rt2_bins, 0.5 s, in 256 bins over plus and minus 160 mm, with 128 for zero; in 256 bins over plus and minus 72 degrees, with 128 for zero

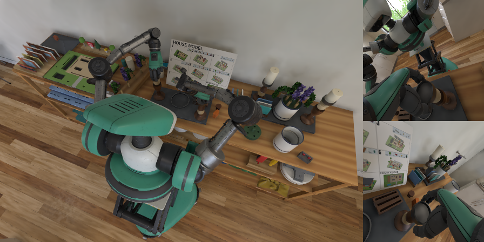R 472 -130 965, 1 0 -100, 53 -85 1, 61, tips 14 7 124, 24 83 126, 7 84 126, -11 43 56, -22 42 51. L 519 172 1013, 1 -2 -100, 94 35 0, 52, tips 15 -11 125, 23 -79 126, 6 -78 125, -10 -43 56, -22 -42 51. Base. Camera -127 -265 1815, 45 20 -87, 37 -93 -2

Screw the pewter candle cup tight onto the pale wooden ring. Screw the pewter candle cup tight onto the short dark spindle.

0 128 128 128 128 128 150 77 129 130 128 127 129 128 128 128 127 128 127 135 129 127 133 128 128 128 128 128 128 155 128 128 128 128 128 128 128 128 128 128 128 128 128 128 128 128 128 128
